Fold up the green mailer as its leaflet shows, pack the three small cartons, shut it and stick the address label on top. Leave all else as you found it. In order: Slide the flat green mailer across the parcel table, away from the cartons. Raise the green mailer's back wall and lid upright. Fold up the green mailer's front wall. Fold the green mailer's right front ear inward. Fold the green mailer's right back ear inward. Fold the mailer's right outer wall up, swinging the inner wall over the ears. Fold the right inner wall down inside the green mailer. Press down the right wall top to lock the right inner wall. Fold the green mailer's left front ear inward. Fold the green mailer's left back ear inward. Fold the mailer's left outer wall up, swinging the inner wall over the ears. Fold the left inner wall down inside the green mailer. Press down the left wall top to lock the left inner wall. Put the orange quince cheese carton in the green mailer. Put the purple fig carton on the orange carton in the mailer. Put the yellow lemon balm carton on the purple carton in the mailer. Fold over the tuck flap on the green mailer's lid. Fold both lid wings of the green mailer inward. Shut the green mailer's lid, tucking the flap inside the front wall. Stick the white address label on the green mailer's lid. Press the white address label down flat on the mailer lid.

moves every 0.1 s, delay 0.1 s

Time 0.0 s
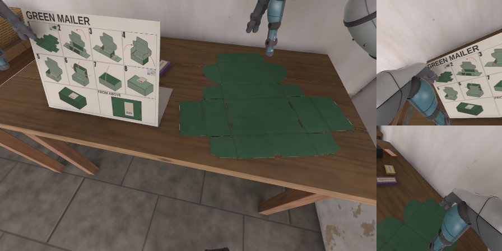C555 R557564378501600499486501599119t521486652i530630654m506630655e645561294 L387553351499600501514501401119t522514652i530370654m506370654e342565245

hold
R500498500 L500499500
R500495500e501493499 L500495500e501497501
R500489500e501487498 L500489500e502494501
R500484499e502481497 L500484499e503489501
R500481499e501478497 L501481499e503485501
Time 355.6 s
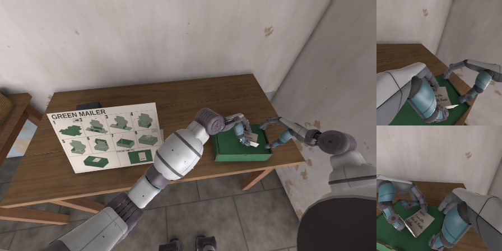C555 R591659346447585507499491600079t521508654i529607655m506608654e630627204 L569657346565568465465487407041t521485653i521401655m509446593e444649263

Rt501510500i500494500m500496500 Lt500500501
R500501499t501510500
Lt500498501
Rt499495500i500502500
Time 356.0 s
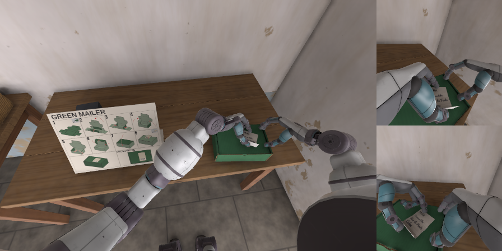C555 R591659346447585507499491600065t522518654i529601655m506606654e630627203 L569657346565568465465487407042t521486654i521401655m509446593e444649263

Rt499490500i500506500m500502500 Lt501498500
Rt499490499i500507500m500504500
Rt500493499 Lt501498499
R500503499t500495499
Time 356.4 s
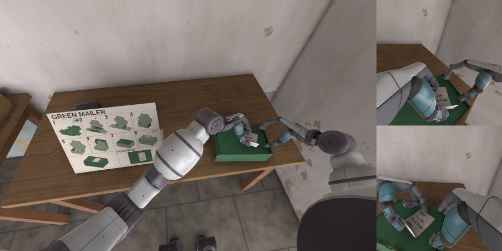C555 R591659346447584507499491600077t521510653i529607655m506607654e630627203 L569657346565568465465487407040t521484654i521401655m509446593e444649263

R500506498t500498500 L500501499
R500507498
hold
R499506499500500500500m499500500
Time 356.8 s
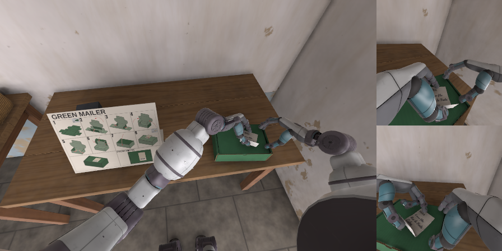C555 R591660346447585507499491600079t522509653i529608655m507609654e630627204 L569657346565568465465487407039t522483653i521401655m509446593e444649263

Rm498499500
Rt498497500
Lt500501500
Rm498498501
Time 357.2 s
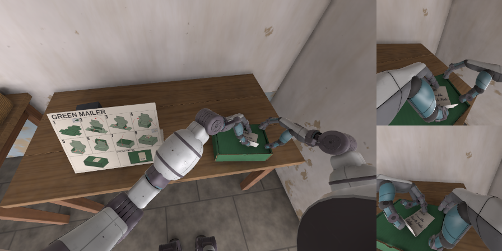C555 R591660346447585507498491600079t522509653i529608655m506610654e630627203 L569658346565568465465487407039t522483653i521401655m509446593e444649263

Rt498496500 L500500501
hold
Rt497496500
hold
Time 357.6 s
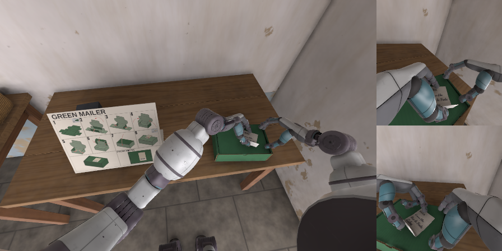C555 R591659346447585507498490600079t522509653i529608655m506609655e630627203 L569657346565568465465487407039t522483653i521401655m509446593e444649263

Rm499498500 L500500501
L500499501t499500500
Rt497495500 L500496501
L500493500
L500492500
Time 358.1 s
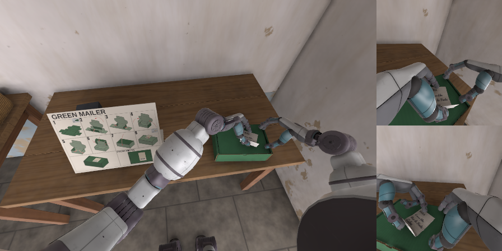C555 R591659346447585507498491600079t522509653i529608655m506609654e630627203 L569656346565568466465487407040t522484653i521401655m509446593e444649264

Rt496495500m499497500 L500493501
L500496501
Rt496494499 Lt498499500
hold
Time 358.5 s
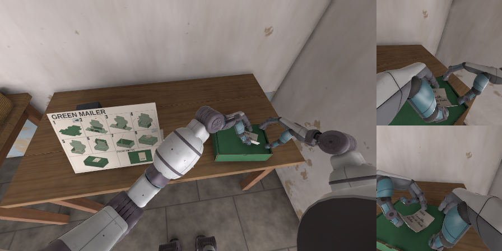C555 R591659346447585507498491600079t522509654i529608655m506609654e630627204 L569654346565568466465487407039t522484653i521401655m509446593e444649264

Lt499500500
Rt496494499 Lt501500500
R500506499 Lt501498500i500503500
R500503499 L501499501503500499500t501495500i501505500
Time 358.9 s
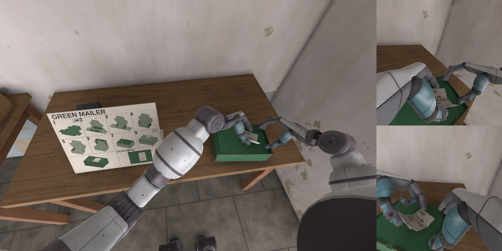C555 R591659346447585507498491600080t522508653i529608655m506608654e630627204 L569654346565568465465487407039t521483653i521401655m509446593e444649264

R499499499 L501498501505500498500
R498496498 L500498499507500497500t500496500i500505500
R496494499 L499498498507500497500t500496500i500505500
R493495500t502503500m500501500 L499498498507500497500
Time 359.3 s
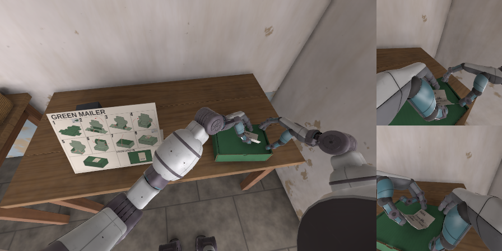C555 R590658345447584507499491600084t518503653i529608655m505606655e630627203 L569653346567568470464494407031t521478653i522407655m509446593e442650261

R492499500t503504501m501502500 L499498498507500497500t500497500i500505500
R493505500t503504501 L499499496507500497500t500497500i500505500
R496508500 L499499495506500497500t500496500
R498508499t501502500 L499499495506500497500t500496500i500505500
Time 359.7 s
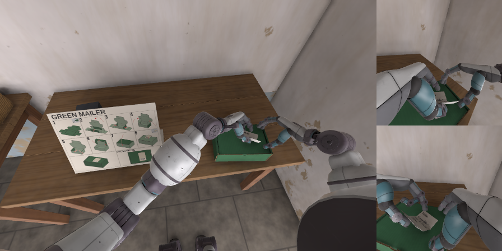C555 R588658345447584507499491600081t521506653i529608655m506608654e629628203 L568652345569569477464505407025t521475653i522413655m509446593e440651257

R499506499t500501500 L498500496507500497500t500496500i500505500
L498501495507500497500t500496500i501505500
L498500496506500497500t500496500i501505500
L499499496506500497500t500496500i501505500
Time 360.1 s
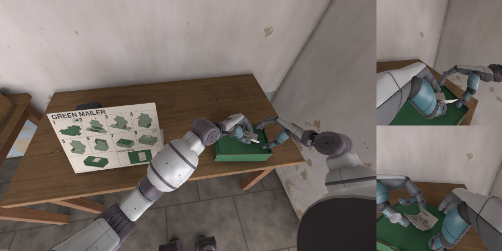C555 R588659346447585508499490599080t521508653i529608655m506608654e628628203 L568652343572568484464515408018t521470653i523418655m509446593e438652254

L499500496507500497500t500496500i500505500
Rm499500501 L498501495507500497500t500496500i500505500
L498501496507500497500t500496500i500505500
L499500496507500497500t500496500i501505500
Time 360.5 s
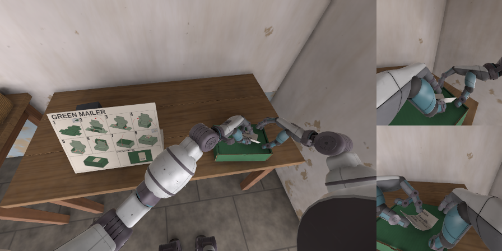C555 R587659346447585508499490599080t522508653i529608655m506608654e628628203 L567652342574566490465526410010t521466653i524424655m509446593e435653249

L499501496506500497500t500495500i501505500
L499502496506500497500t500495500i501505500
Rm498500501 L498502496506500497500t500495500i501505500
Rt500500499 L499501497t500495500i500505500
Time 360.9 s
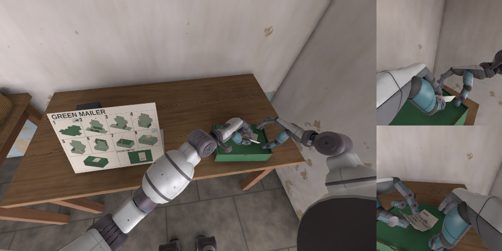C555 R588659346447585508499490599080t521508653i529608655m506608654e628628203 L567652340577564496466535413002t522460653i525430655m509446593e432654246

L499501498t500495500i500505500
L500501498t500495500
L500502498t499495500
Rt500500501 L500502498t499495500
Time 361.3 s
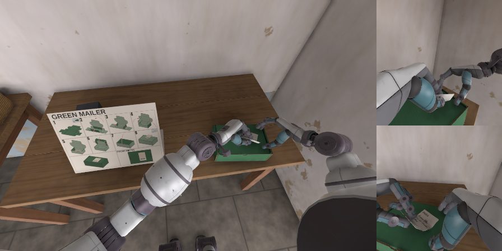C555 R587659346447585509499489599080t521508653i529608655m506608654e628628203 L566652339578563497467538414000t522455653i525435655m509446593e431654245

Lt500495500
Lt501498499i501504499
Lt501493498i502510497m500500498
Lt501488496i502516495m500501496
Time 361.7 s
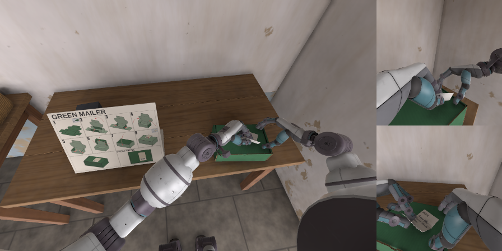C555 R587659346447585508499489599079t522508653i529608655m506608654e628628203 L566652339578563497467537414000t521453654i525435655m509446593e431654245

Rt500499500m499501501 Lt501485495i502516494
L500500501t502484494m500500496
L501499502m500500496
L501496504m500500496
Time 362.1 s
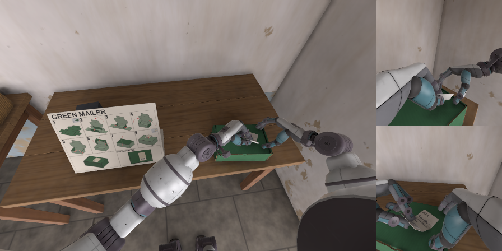C555 R587659346447585508499489599079t522508654i529608655m506608655e628628203 L566652339578563497467537413000t521452653i525437655m509446587e431654245

L501495504m500500496
L501495504m500500496
Rt499499499 L501495504i503515494m500500496
L502494505
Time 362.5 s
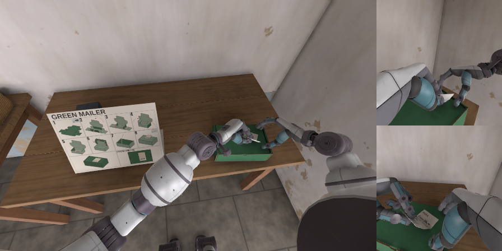C555 R587659346447584509499489599079t522508654i529608655m506608655e628628203 L567651340577563497467537413000t521452653i525437655m509446583e432654246

L502494505m500499497
L501494505
L501495505
L502497505t501487496m500498499
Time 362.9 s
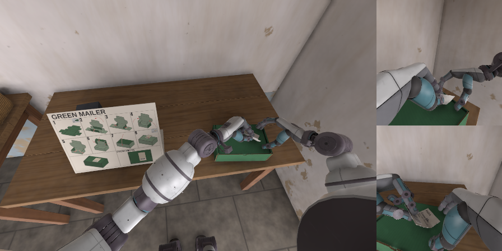C555 R587659346447585509499489599080t521507653i529608655m506608655e628628203 L567649342578563497467537414000t522451653i526437655m509446580e433653248

Rt500500501 L503497505
L502497505
L502497505
Rm499501500 L502497506
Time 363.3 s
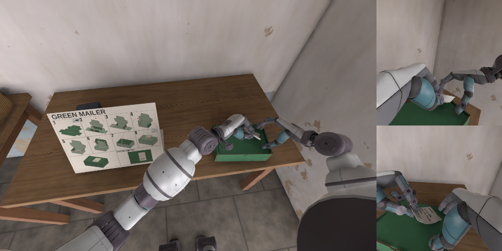C555 R587659346447585509499489599080t521508653i529608655m506608655e628628203 L568647344578563497467537413000t521451653i526437655m509444579e434653250

L502497506
L502497505t502486495
L502497505
L502497505
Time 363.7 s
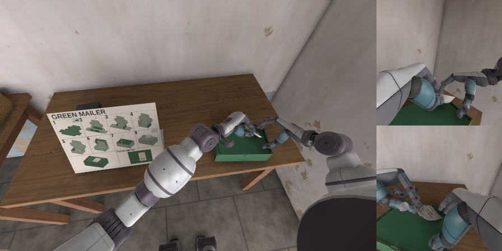C555 R587659346447585508499490599080t521508654i529608655m506608654e628628203 L569646346578563497467537413000t521451653i526437655m509444579e435652252

Rm499501501 L502496505
L502496504
L502495504
L502496504
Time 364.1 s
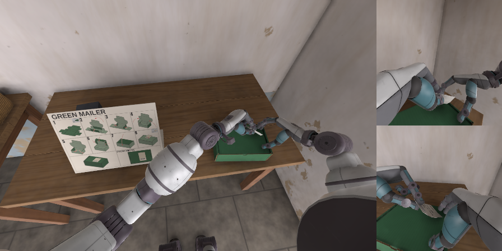C555 R587659346447585508499490599080t521508654i529608655m506608654e628628203 L570644347578563497467537413000t521451653i526437655m509444579e436652254

Rt500499499 L502496504
L502496504
L501495504
L501495504
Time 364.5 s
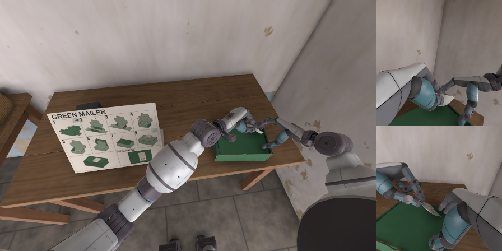C555 R587659346447585508499489599080t521507653i529608655m506608654e628628203 L570642349578563497467537413000t521451653i526437655m509444579e437652256

L501495503t503486495
Rt500500501 L502495503
L502496503
L501497502
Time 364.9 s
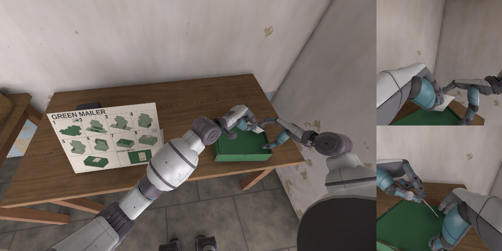C555 R587659346447585509499489599080t521508653i529608655m506608654e628628203 L571640350578563497467537414000t521451653i526437655m509444579e438651257

hold
L500500501
hold
hold
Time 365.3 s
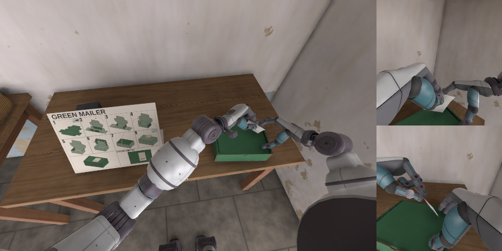C555 R587659346447585508499490599080t521508654i529608655m506608654e628628203 L571639350578563497467537413000t521451653i526437655m509444579e438651257

hold
Le492497507
Le479490519
Le470484529
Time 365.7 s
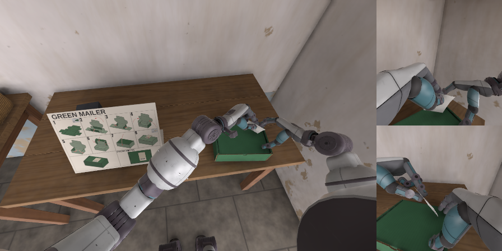C555 R587659346447585508499490599080t521508654i529608655m506609654e628628203 L571639350578563497467537413000t521451653i526437655m509444579e435650260

Rt500499499 Le468481532
Lt504486496e470479532
L500501500e473478531
Rm499501501 Le476477530
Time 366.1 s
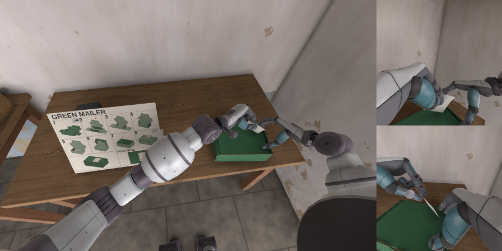C555 R588659346447585508499489599080t521507653i529608655m506608654e628628203 L571639350578563498467538413000t522451653i526437655m509444579e423642273

Le479477529
Le481476529
Rt500500501 Le483475528
L500501501500500500500e485475527
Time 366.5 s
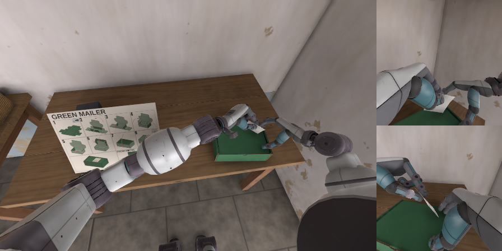C555 R587659346447585509499489599080t522507653i529608655m506608654e628628203 L571639350578563498467538413000t522451653i526437655m509444579e416632284

Rt500501501 Le487475526
L500501500e489475525
Le491474525
Le492473524
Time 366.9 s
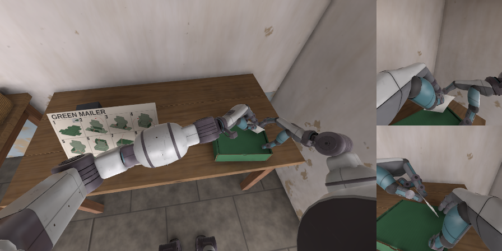C555 R588659346447585508499489599080t522508654i529608655m506608654e628628203 L571639350578563498467538413000t522451653i526437655m509444579e411623294

L500501501e493473523
Le494473523
Le496473523
Rt499500499 L499500500500497500500e498487511
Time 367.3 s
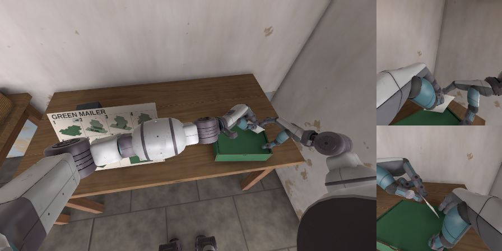C555 R587659346447585508499490599080t522508654i529608655m506608654e628628203 L571639350578563498467538413000t522451653i526437655m509444579e409612303

L498497499500492499500e501510491
L496498497500487497500e505533472
Rm498502501 L495499497501484496500e509544462
L495502498501482496500e514546457
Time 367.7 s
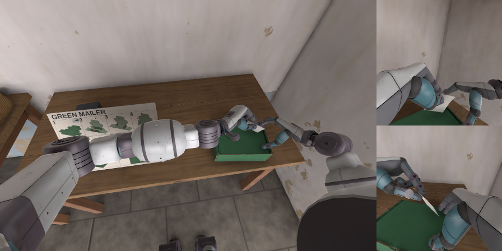C555 R587659346447585509499489599080t521508653i529608655m506608654e628628203 L570638350579561508479539410000t522451653i526437655m509444579e410621295

L496503498501481496500e519544455
L495503498501481496500t505486495i501514495e522541455
Rm499501501 L496504498501481495500e525538456
R500505500 L496504497501481495500e527535458
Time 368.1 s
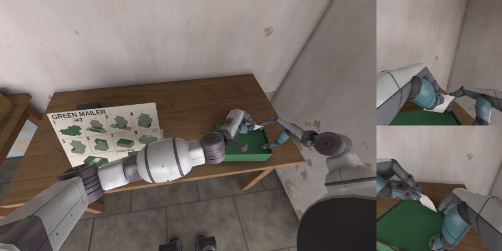C555 R587659346447584509499489599080t521508653i529608655m505608654e628628203 L567639350578556528504540408000t522451653i526437655m509444579e417637278

Rt500499501 L496506497501481496500e527528464
L497510494499484497500e521519474
L498514493497491499500e512510484
L500517490494497500500e505506489
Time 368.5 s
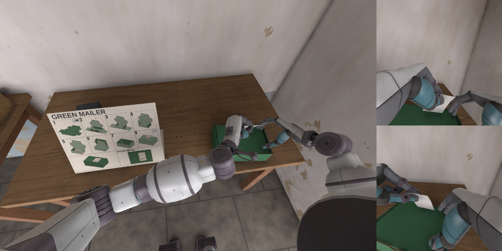C555 R587659346447584508499489599079t521508654i529608655m506608655e628628203 L565641348573552545527539412000t522452653i525438654m509444579e425645268

L500518489491499500500e502504492
L501517489488499500500e502502496
L501517492485500500500e502500501
L501516494482500500500e502499504
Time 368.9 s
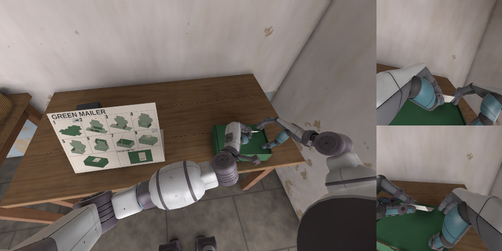C555 R587659346447584508499489599079t521508654i529608655m506608655e628628203 L565650343572558537529524407000t522452653i525438654m509444579e426646266

Rt500498499 L500514497481500500500e503497508
L500510499481500500500e504496510
L500509500481500500500e504495512
Rt499500500 L500506500485501500500
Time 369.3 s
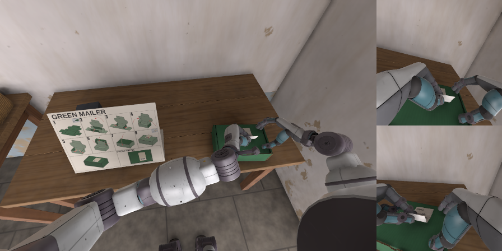C555 R587659346447584509499489599081t521507653i529608655m506608655e628628203 L565654342573565523529501404000t522452653i525438654m509444579e427645269

Rt500501500 L501503500492501501500
hold
Rm499502500
L500500500
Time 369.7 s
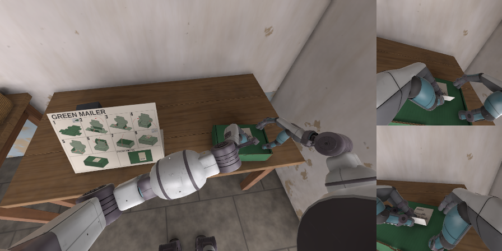C555 R588659346447585509499489599081t521507653i529608655m506608655e628628203 L565656341572567516528492404000t521452653i525438654m509444579e428644270

Lt503492498i501506498
Rt500501501 L500501502499500500500t500499500i500499500
L499501503t500501500
L499500504498500500500
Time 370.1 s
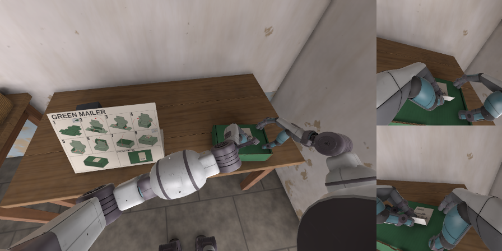C555 R587659346447585508499490599080t521508653i529608655m506609654e628628203 L565656342572567515528491405000t521453654i525438654m509444579e428644271

Rm499501501 L499501504t501500500i500498501
L499501505t501500499i499496501
L498501505499500500500t501503499i499492501m500500501
L498501505498500500500t500508499i497483501m500501506
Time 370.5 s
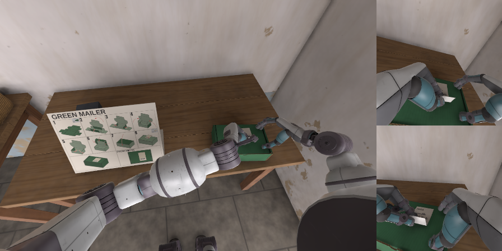C555 R587659346447585508498490599080t522508654i529608655m506609654e628628203 L565656343572567514528490405000t522456654i525438654m509444579e428643271

L498501504t500512499i498480500m500500507
Rt499501499 L499501504498500500500t499515499i497481501m500500507
L499501504t500517499i499489499m500500504
L499501504499500500500t499517499i499492500m500500503
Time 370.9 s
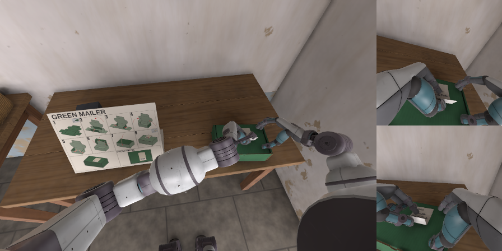C555 R588659346447585508499490599080t522508653i529608655m506609654e628628203 L564656345573568513528487405018t522470653i523417656m509444586e428643273

Rt499500500 L499502504499500500500t500518499i499492499m500500503
L499501504498500500500t500515499
Rm498501501 L499501504m500500502
L499501504498500500500t500504500m500500502
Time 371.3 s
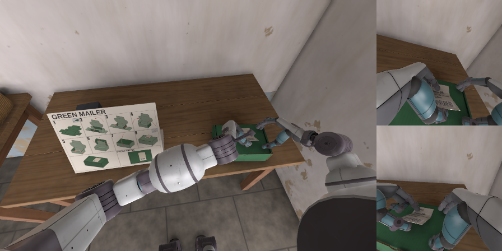C555 R588659346447585508499489599079t521508653i529608655m506609654e628628203 L564656346573568511528486405042t521489651i522409655m509444590e427642273

Rt500499500 L499502504t500498501
L499501504499500500500t500495501m500501502
L500501503499500500500t500494501
Lt500494501
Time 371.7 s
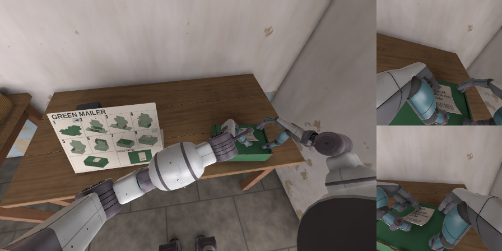C555 R587659346447584508499489599079t521508653i529608655m506608654e628628203 L563657347573568510528484405041t521488652i522408655m509445592e427642274

Lt500494501m500501501
Lt500494501
hold
Lt500497500
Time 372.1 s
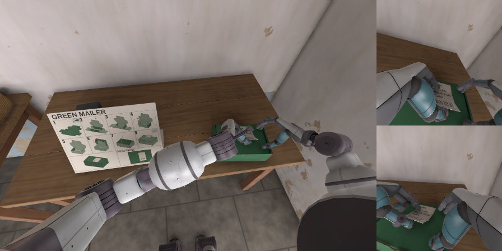C555 R587659346447584508499489599079t521508653i529608655m506608654e628628203 L563657347573568510528483406034t521481653i522408655m509446593e428642274

Lt500498500
Rt500499500m499501502
hold
hold
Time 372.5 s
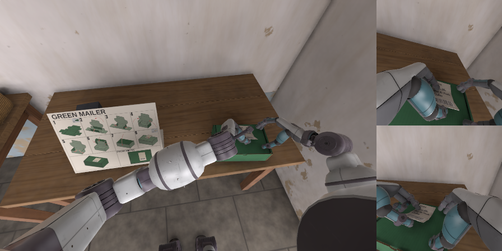C555 R587659346447584509499489599080t521508653i529608655m506608655e628628203 L563657347573568510528484406031t521479653i522408655m509446593e428642274

L500501498t500501500
L499501495e498500499
Rm499502500 L499502493e497501498
L500501493t500501500e498501497
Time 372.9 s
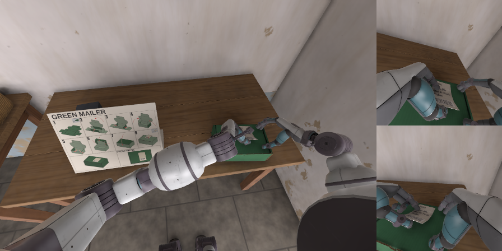C555 R588659346447584509499489599080t521507653i529608655m506608655e628628203 L563657346573568510528484406032t521479653i522408655m509446593e427642273

L501501494e500502497
hold
hold
hold
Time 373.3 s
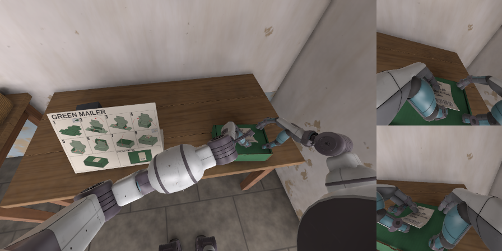C555 R588659345447585508499489599080t521508653i529608655m506608655e628628203 L563657344573568510528484406032t521480653i522408655m509446593e427643272

L500502501496500500500
L500503501491500500500t501501500
L500503502490500500500
L500502502492500500500
